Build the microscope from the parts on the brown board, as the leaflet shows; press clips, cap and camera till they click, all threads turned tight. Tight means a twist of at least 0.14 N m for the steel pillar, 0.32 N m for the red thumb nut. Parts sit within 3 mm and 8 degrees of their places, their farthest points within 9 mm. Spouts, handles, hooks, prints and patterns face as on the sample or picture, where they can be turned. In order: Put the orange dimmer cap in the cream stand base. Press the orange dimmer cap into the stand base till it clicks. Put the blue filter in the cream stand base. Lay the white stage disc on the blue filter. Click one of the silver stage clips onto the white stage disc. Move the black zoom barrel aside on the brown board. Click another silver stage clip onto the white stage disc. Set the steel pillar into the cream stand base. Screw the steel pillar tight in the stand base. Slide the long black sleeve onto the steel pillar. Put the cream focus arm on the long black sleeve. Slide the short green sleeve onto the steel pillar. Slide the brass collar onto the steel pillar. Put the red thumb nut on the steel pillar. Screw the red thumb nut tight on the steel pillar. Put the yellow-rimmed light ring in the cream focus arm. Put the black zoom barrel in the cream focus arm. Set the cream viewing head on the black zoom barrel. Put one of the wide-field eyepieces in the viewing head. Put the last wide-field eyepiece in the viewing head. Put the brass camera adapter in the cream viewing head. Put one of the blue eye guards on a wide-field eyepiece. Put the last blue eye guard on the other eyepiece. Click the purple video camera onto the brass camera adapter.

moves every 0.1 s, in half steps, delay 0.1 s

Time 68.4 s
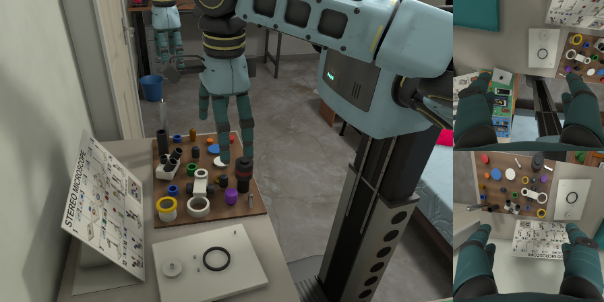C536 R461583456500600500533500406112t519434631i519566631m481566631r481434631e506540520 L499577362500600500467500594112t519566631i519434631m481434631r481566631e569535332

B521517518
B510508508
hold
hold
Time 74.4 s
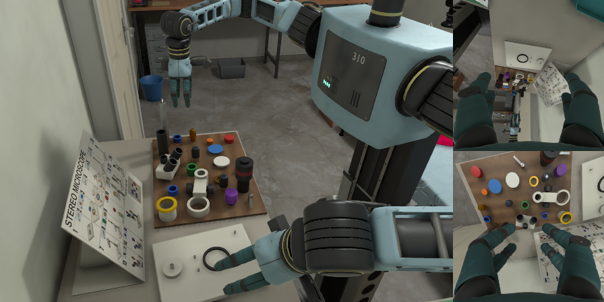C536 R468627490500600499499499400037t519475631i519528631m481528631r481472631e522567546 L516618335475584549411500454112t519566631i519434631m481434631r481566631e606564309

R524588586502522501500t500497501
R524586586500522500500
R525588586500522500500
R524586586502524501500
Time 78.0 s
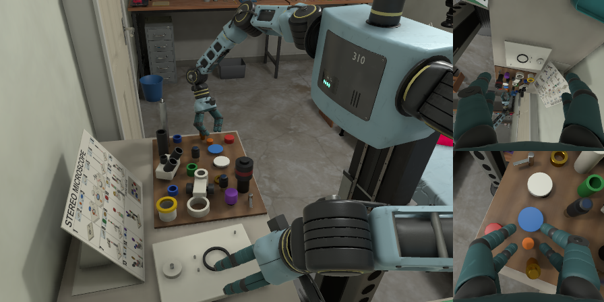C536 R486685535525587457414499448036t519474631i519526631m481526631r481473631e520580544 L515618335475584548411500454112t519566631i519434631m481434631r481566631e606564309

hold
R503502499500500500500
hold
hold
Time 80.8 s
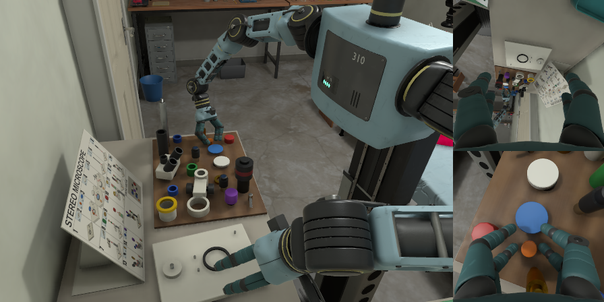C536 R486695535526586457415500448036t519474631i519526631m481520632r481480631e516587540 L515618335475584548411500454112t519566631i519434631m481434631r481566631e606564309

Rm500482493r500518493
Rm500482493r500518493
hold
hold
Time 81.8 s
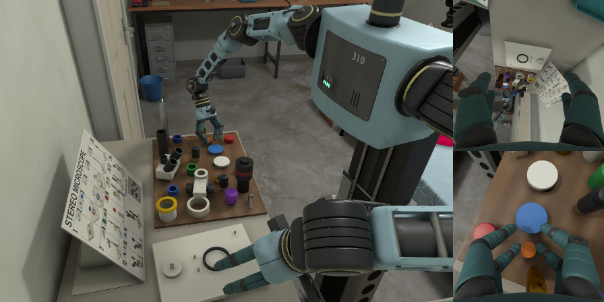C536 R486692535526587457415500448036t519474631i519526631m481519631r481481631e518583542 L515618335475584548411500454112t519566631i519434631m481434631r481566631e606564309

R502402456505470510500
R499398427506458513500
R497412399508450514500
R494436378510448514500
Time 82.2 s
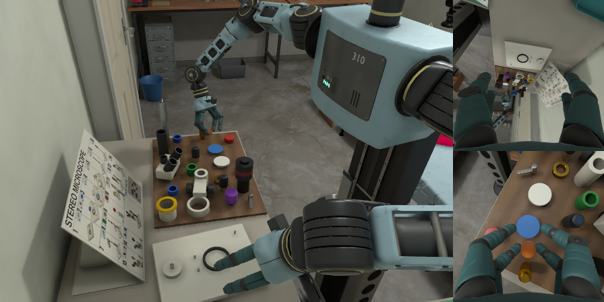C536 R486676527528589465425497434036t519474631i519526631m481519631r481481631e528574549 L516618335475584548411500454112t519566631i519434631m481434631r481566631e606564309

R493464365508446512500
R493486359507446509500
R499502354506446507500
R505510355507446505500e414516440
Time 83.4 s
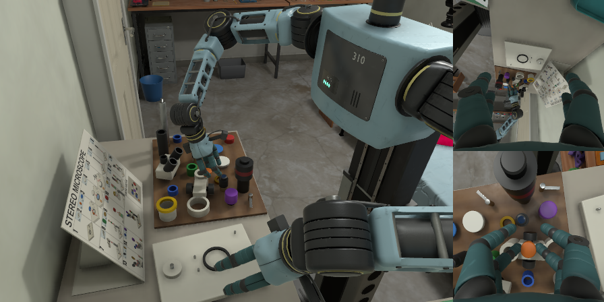C536 R493675458536593508512504401036t519474631i519526631m481519631r481481631e494583511 L516618335475584548411500454112t519566631i519434631m481434631r481566631e606564309

R562516369502446488500
R563520372500446487500
R562524380501450485500
R557530393501454485500
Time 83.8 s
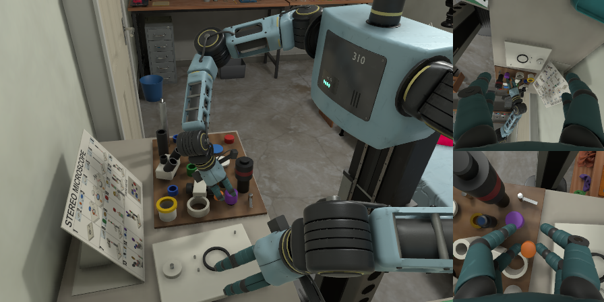C536 R503678436538590522543504410036t519474631i519526631m481519631r481481631e492590486 L516618335475584548411500454112t519566631i519434631m481434631r481566631e606564309

R547532415500464487500
R534532438499474491500
R520530463498484495500
R511528481
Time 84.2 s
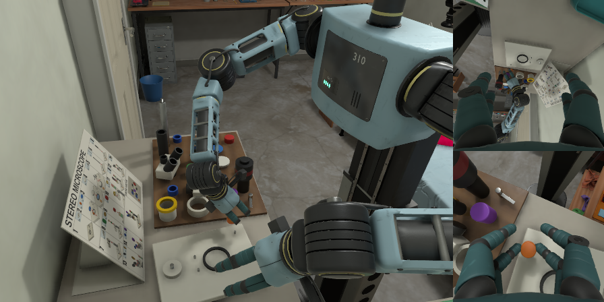C536 R510684422539587531561501421036t519474631i519526631m481519631r481481631e497596469 L516618335475584548411500454112t519566631i519434631m481434631r481566631e606564309

hold
R503510499
hold
R501500503
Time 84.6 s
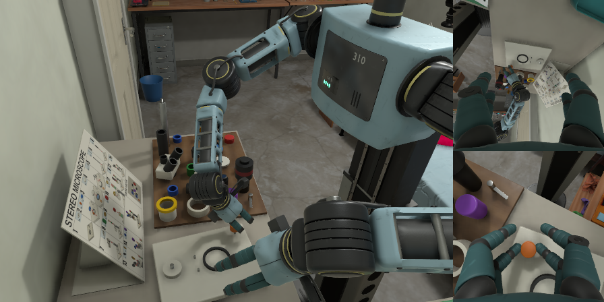C536 R511687420539587531563500422036t519474631i519526631m481519631r481481631e498598467 L516618335475584548411500454112t519566631i519434631m481434631r481566631e606564309

hold
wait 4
R500500504
hold
R500500504
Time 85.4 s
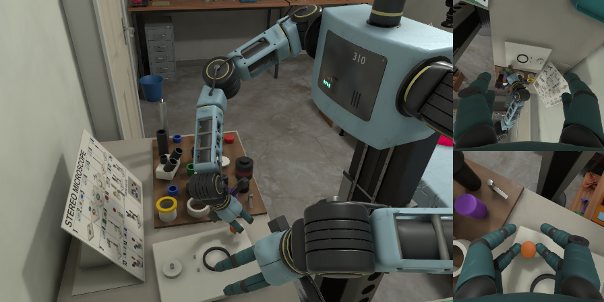C536 R511687420539587531563500422036t519474631i519526631m481519631r481481631e498598468 L516618335475584549411500454112t519566631i519434631m481434631r481566631e606564309

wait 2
R501502503503500499500
R503506503506500500500
R505510504508500501500
R506510502
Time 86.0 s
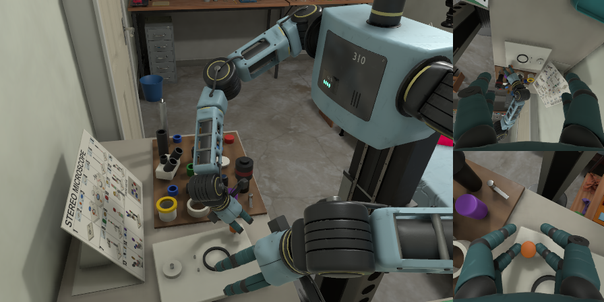C536 R511688420539586533563502422036t519474631i519526631m481519631r481481631e499599466 L516618335475584549411500454112t519566631i519434631m481434631r481566631e606564309

R505510504504500501500
R503510503502500501500
R501510503
R501510503
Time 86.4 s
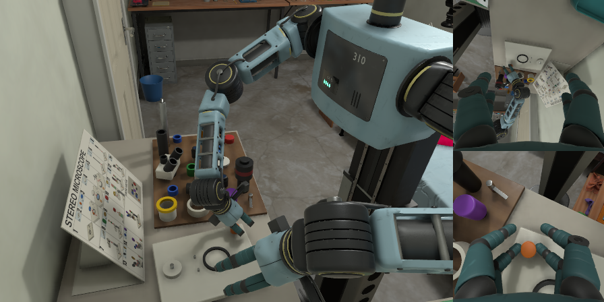C536 R511690421539585535563503422036t519474631i519526631m481519631r481481631e500600465 L516618335475584549411500454112t519566631i519434631m481434631r481566631e606564309

R500512504
R500512504
R500510504
R501506503
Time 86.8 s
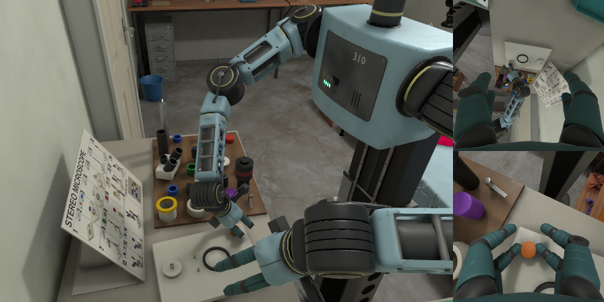C536 R511692421539585535563503422036t519474631i519526631m481519631r481481631e501601464 L516618335475584549411500454112t519566631i519434631m481434631r481566631e606564309

hold
R501498503
hold
hold
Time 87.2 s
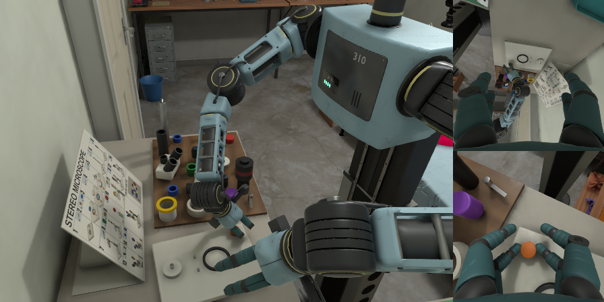C536 R511692421539585535563503422036t519474631i519526631m481518631r481481631e501601464 L516618335475584549411500454112t519566631i519434631m481434631r481566631e606564309

R501500503
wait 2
Rm500484494r500516494
Rm500493498r500507498
R501498503m500501500r500499500
Rt500497500i500503500m500503500r500497500
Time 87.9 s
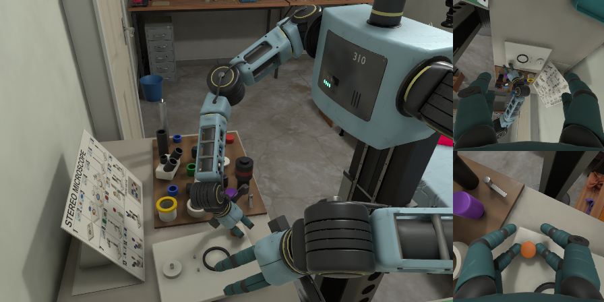C536 R511692421539585535563503422036t519474631i519526631m481519631r481480631e501601464 L516618335475584549411500454112t519566631i519434631m481434631r481566631e606564309

R501496503t500499500i500501500m500502500r500498500
R501494503
R501484503t500501500
R501474503m500505500r500496500
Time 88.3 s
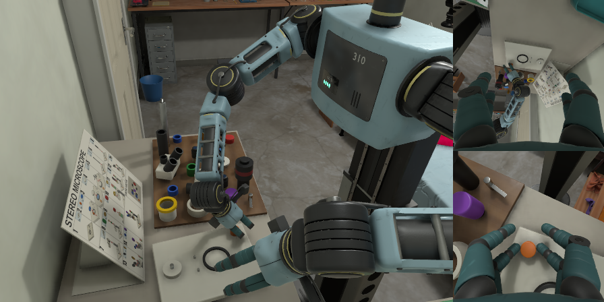C536 R511691421539585535563503422039t519473631i519528631m481521631r481478631e501601464 L516618335475584549411500454112t519566631i519434631m481434631r481566631e606564309

R501468503i500499500
R501468503r500496500
R501478503
Rm500501500
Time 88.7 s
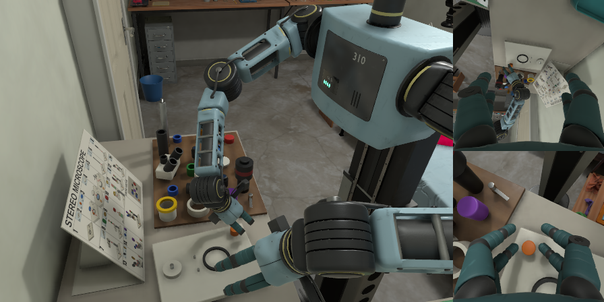C536 R511686421539585535563504422038t519473631i519527631m481526631r481474631e498598466 L516618335475584549411500454112t519566631i519434631m481434631r481566631e606564309

Rm500501500
R501498503
hold
hold
R496494500485500518500t500505500i500494500m500495500r500505500
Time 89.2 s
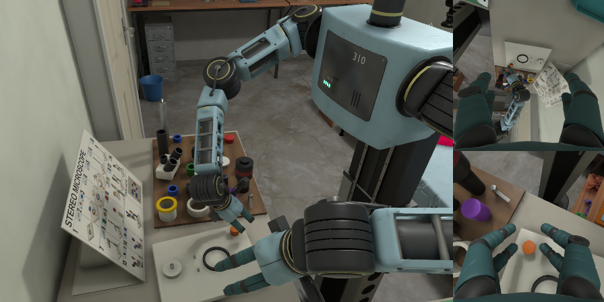C536 R511685421539585535563504422038t519473631i519527631m481526631r481473631e498598466 L516618335475584549411500454112t519566631i519434631m481434631r481566631e606564309

R491492497470498534500
R488492493458498549500t500505500i500494500m500495500r500505500
R486496491453498551500t500505500i500494500m500495500r500505500
R487498489453500553500t500505500i500494500m500495500r500505500
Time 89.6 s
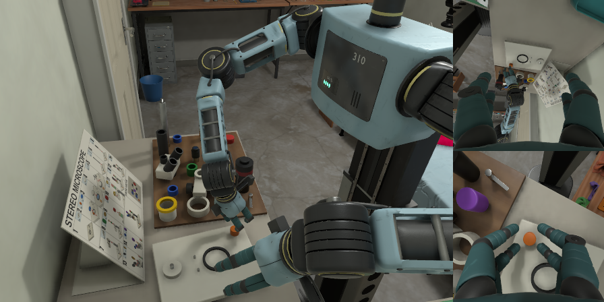C536 R508685419517597517563503422025t519479631i519520631m481521631r481479631e493591475 L516618335475584549411500454112t519566631i519434631m481434631r481566631e606564309

R487502489453498551500t500505500i500494500m500495500r500505500e487486551
R489504489454498549500t500505500i500494500m500495500r500505500e498510552
R491504490457498546500t500505500i500494500m500495500r500505500e515552569
R492502493468500533500t500505500i500494500m500495500r500505500e518554560
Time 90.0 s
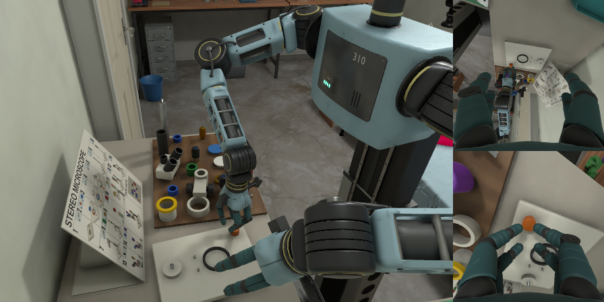C536 R506686416488599491563501422012t519485631i519513631m481515631r481485631e492592484 L516618335475584549411500454112t519566631i519434631m481434631r481566631e606564309

Rt500505500i500494500m500495500r500505500e516542538
Rt500505500i500494500m500495500r500505500
Rt500505500i500494500m500495500r500505500
Rt500505500m500495500r500505500
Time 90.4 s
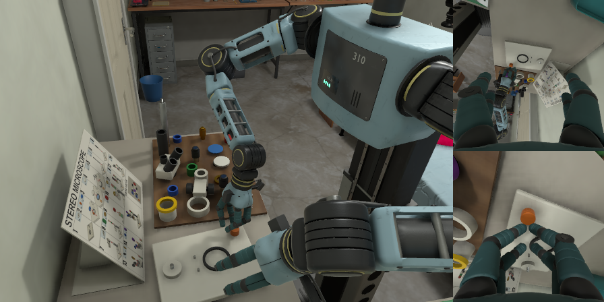C536 R505686415480597484563500422000t519491631i519507631m481510631r481490631e494597489 L516618335475584549411500454112t519566631i519434631m481434631r481566631e606564309

Rt500504500m500495500r500505500
R501502503t500504498i500494497m500496498r500505498
R501506503t500505498i500492497m500495498r500505498e505510504
R501510503m500495498r500505498e509518505
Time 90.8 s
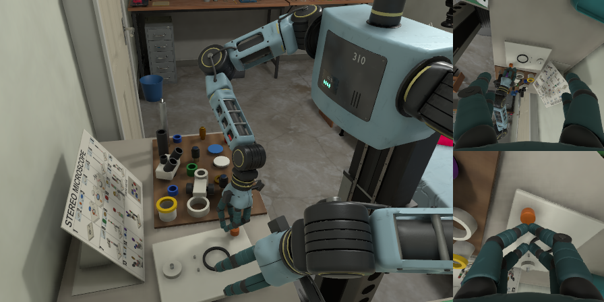C536 R505686415480597484563500422000t519493631i519506632m481507631r481494631e494597489 L516618335475584549411500454112t519566631i519434631m481434631r481566631e606564309

R501512503i500493497m500495498e512522509
R501512503e512522509
R500514504t500504498i500494497e512522509
R501514503e511520506
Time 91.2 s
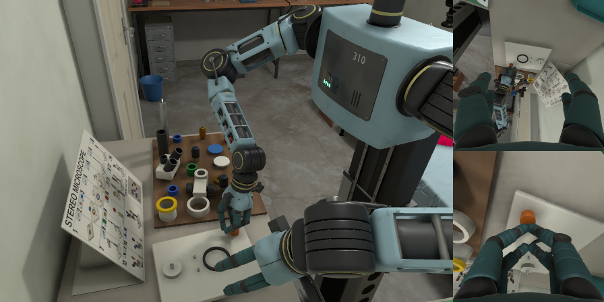C536 R505688415480597484563500422000t519494631i519506632m481506631r481494631e496601490 L516618335475584549411500454112t519566631i519434631m481434631r481566631e606564309

R501514503e511520506
R501514503t500503498e511518504
R500518504t500515492i500478487m500479488r500521488
R500522504t500526483i500464471m500464472r500536472
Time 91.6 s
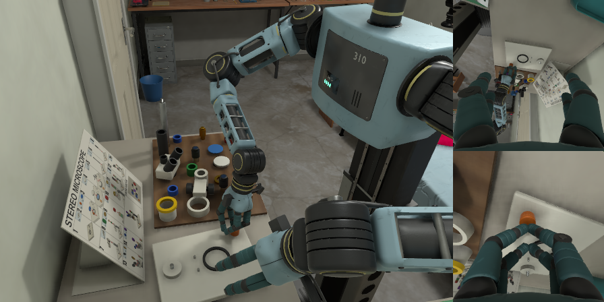C536 R505689415480597484563500422000t518494630i519505631m481506631r481494631e498603491 L516618335475584549411500454112t519566631i519434631m481434631r481566631e606564309

R500526504t500531478i500458461m500459462r500541462
R498528506t500531478
R497532507m500460463
R497536507t500530479
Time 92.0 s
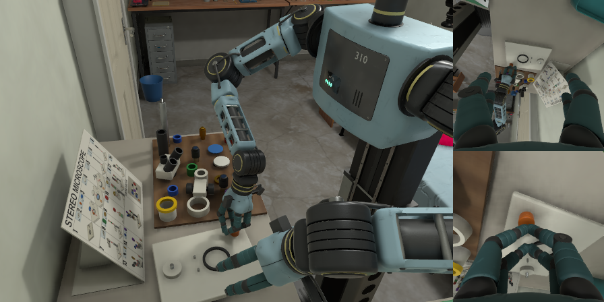C536 R505690415481597484563499422000t518495629i519504630m481504630r481495630e498604491 L516618335475584549411500454112t519566631i519434631m481434631r481566631e606563309

R499500504500500500500
R498500506
R497502501
hold
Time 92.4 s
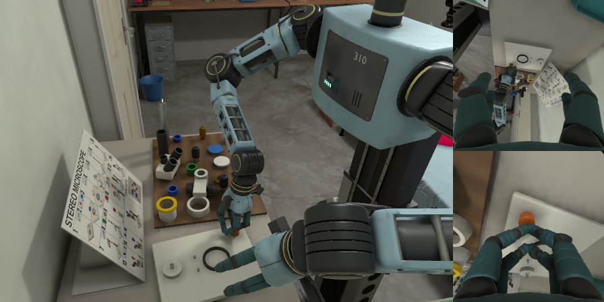C536 R505690415482597485562499422000t518495629i519504630m481504630r481495630e498604491 L515618335475584549411500454112t519566631i519434631m481434631r481566631e606564309

hold
R500502500
R500498500
R499486502t500525484i500464471m500466472r500534472
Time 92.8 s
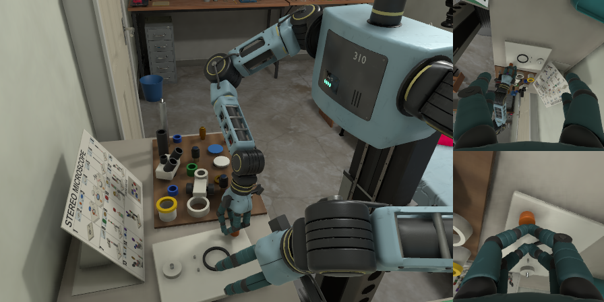C536 R505690415481597484563499422000t518495629i519504630m481504630r481495630e498604491 L516618335475584549411500454112t519566631i519434631m481434631r481566631e606564309

R499474502t500519489i500471480m500473480r500527480
R500466504t500513493i500479487m500481487r500519487
R502468505t500507497i500488494m500490494r500510494
R502478505t501500500i500498499m500500499r500500499
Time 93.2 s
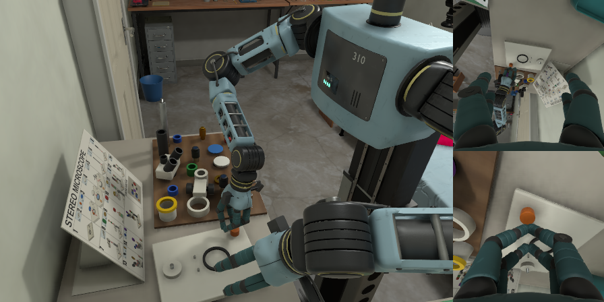C536 R504685415481597484563499422000t518494630i519505630m481505630r481495630e497602492 L516618335475584549411500454112t519566631i519434631m481434631r481566631e606564309

Rt500499500i500498499m500501499r500500499
Ri500498498r500500499 L501500503
hold
hold
R501496503t500496501i500505501m500506502r500494502
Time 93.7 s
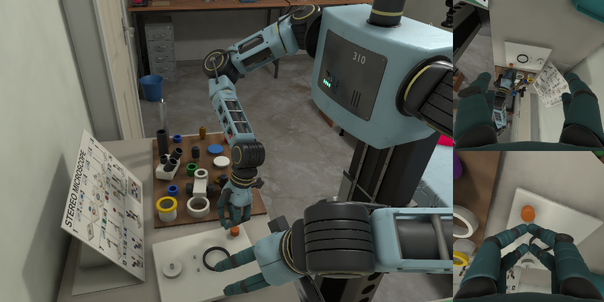C536 R504684415481597484563499422000t518492630i519506630m481507629r481493629e497602493 L516618335475584549411500454112t519566631i519434631m481434631r481566631e606564309

R500478506501502498500t500481501i500521502m500519502r500481502e492484504
R497454514501504498500t500470500i500532501m500530501r500470501e488472515
R486434537502506494500t500471500i500531500m500529500r500471500
R476426566502510494500t500483499i500520499m500519499r500481499
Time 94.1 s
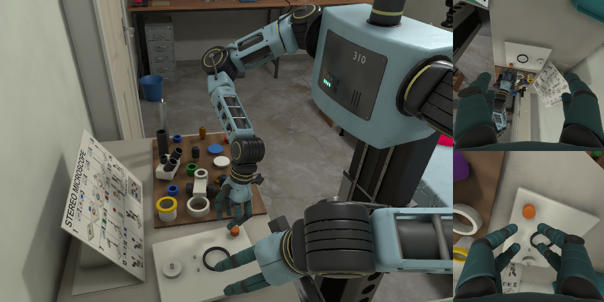C536 R504678417482597485561499421050t518466631i519532632m481532631r481468632e495598495 L516618335475584549411500454112t519566631i519434631m481434631r481566631e606564309

R463440593503512493500t500493500m500509500
R455460614503512493500t500499500i500503500m500503500r500497500
R451484625503512491500e525454612
R451500627503512493500e534458604
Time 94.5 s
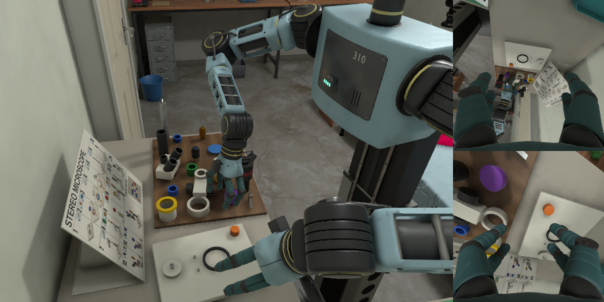C536 R497670434485598487556497417066t518459631i519541631m481540631r481460631e497590513 L516618335475584549411500454112t519566631i519434631m481434631r481566631e606564309

R452510627505512493500t500501500i500499500m500499500r500501500e539460596
R456516629505512493500
R464518632505514493500
R472518633505514491500t500501500i500499500
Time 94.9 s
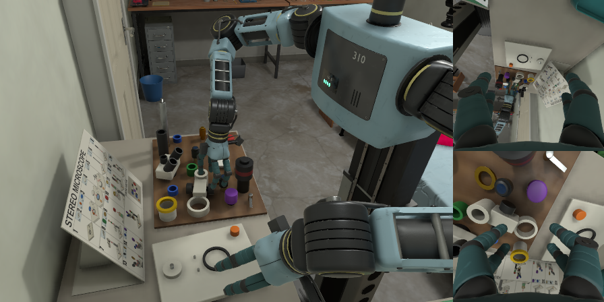C536 R489672455489599490550497413064t518460631i519540631m481540631r481460631e505584529 L516618335475584549411500454112t519566631i519434631m481434631r481566631e606564309

R477518635505514491500i500499500
R484518635505512493500
R492518636505512493500
R499518634505512493500
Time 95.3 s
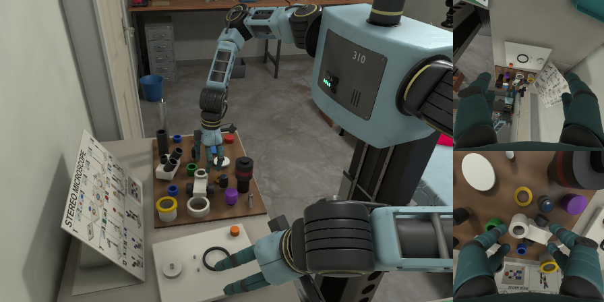C536 R486675478493599493543496410063t518460631i519540631m481540631r481460631e516579541 L516618335475584549411500454112t519566631i519434631m481434631r481566631e606564309

R507518635507514494500
R512518635507514494500
R516520634507512494500
R517522632507512494500
